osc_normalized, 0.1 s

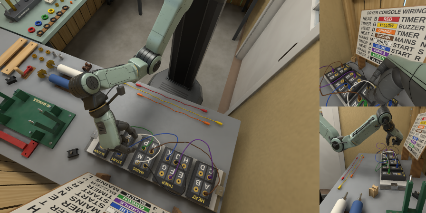R 718 112 232, -25 48 -84, 89 45 0, 12, tips 19 34 149, 20 78 150, 8 53 89, -13 48 80. Base. Camera 789 249 852, -36 -19 -91, -50 86 2

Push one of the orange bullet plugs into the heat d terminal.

[-0.082, 0.000, 0.078, 0.000, 0.000, 0.000, 0.79, 0.000, 0.000, 0.000, 0.000, 0.000, 0.000, 0.000, 0.000, 0.000, 0.000, 0.000, 0.000, 0.000, 0.000, 0.000]
